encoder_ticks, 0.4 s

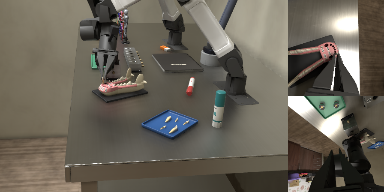R joints 35 33 59 58 73 -26, 452 9 153, 23 52 -82, -91 42 0, 15. L joints 27 39 82 65 129 -71, 477 248 58, 21 60 -77, 97 -21 10, 5. Camera 616 1250 425, -24 -89 -39, -97 24 4
2441,2420,2716,2708,2878,1754,15,2350,2494,2977,2788,3519,1235,5

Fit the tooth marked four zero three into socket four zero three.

2441,2420,2716,2708,2878,1754,15,2353,2494,2990,2773,3529,1243,4
